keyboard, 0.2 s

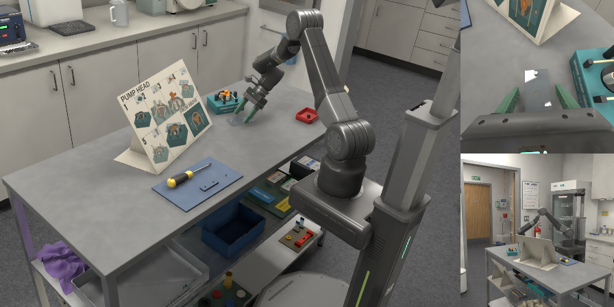R 102 874 1648, -56 78 -28, -45 0 89, 75. Base. Camera 901, 3 54 84, 100 -6 0

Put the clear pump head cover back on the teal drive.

> f9
